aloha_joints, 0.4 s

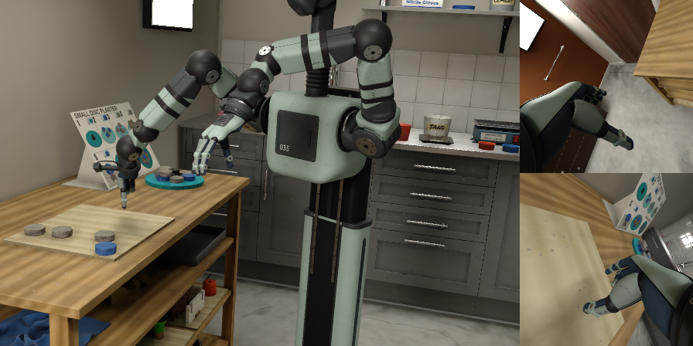R joints 123 -12 -26 104 7 -40 110, 416 -393 71, -1 0 -100, -55 -84 1, 44, tips 13 1 105, 13 78 106, 5 37 62, -8 34 55. L joints 146 17 54 107 56 -9 -3, 516 85 278, 0 0 -100, -100 0 0, 81, tips 13 10 103, 18 -89 104, 3 -89 105, -11 -90 102. Torso joints 723. Base. Camera 1334 951 549, -73 -65 -23, -68 73 6
[2.545, 0.303, 0.944, 1.868, 0.986, -0.154, -0.061, 1.00, 0.013, 0.010, 0.103, 0.018, -0.089, 0.104, 0.003, -0.089, 0.105, -0.011, -0.090, 0.102, 2.149, -0.217, -0.454, 1.822, 0.121, -0.691, 1.925, 0.55, 0.013, 0.001, 0.105, 0.013, 0.078, 0.106, 0.005, 0.037, 0.062, -0.008, 0.034, 0.055, 0.723, 0.000, 0.000, 0.000]

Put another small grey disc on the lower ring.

[2.545, 0.303, 0.944, 1.868, 0.985, -0.154, -0.061, 1.00, 0.013, 0.010, 0.103, 0.018, -0.089, 0.104, 0.003, -0.089, 0.105, -0.011, -0.090, 0.102, 2.078, -0.270, -0.312, 1.549, 0.268, -0.851, 1.841, 0.55, 0.013, 0.000, 0.105, 0.013, 0.079, 0.106, 0.005, 0.037, 0.063, -0.008, 0.034, 0.055, 0.722, 0.000, 0.000, 0.000]
